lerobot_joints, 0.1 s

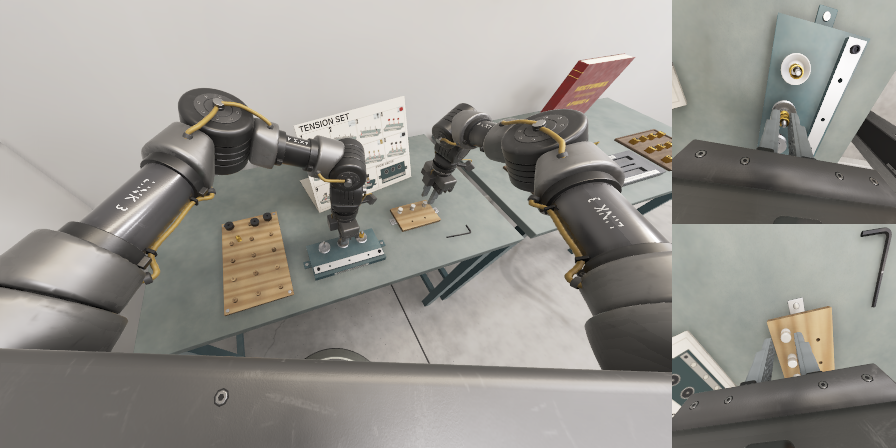R joints 89 14 -128 40 -62 27 14, 677 -308 57, 0 0 -100, -94 -33 0, 29. L joints 91 -5 -114 83 -66 4 108, 494 -9 60, 0 0 -100, -95 -33 0, 13. Torso joints 809. Base. Camera 123 2 645, 59 2 -81, 3 -100 0
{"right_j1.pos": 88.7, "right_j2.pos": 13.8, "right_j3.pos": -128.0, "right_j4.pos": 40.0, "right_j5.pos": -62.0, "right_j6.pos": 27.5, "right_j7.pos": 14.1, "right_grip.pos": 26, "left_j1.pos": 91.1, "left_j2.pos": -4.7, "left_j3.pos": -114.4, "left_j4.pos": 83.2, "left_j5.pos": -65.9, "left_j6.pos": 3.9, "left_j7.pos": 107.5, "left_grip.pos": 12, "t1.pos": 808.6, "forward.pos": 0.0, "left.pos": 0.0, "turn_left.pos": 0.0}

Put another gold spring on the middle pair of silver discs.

{"right_j1.pos": 88.7, "right_j2.pos": 13.7, "right_j3.pos": -128.1, "right_j4.pos": 39.9, "right_j5.pos": -62.0, "right_j6.pos": 27.5, "right_j7.pos": 14.1, "right_grip.pos": 26, "left_j1.pos": 91.0, "left_j2.pos": -4.7, "left_j3.pos": -114.4, "left_j4.pos": 83.1, "left_j5.pos": -65.8, "left_j6.pos": 3.8, "left_j7.pos": 107.5, "left_grip.pos": 0, "t1.pos": 808.6, "forward.pos": 0.0, "left.pos": 0.0, "turn_left.pos": 0.0}
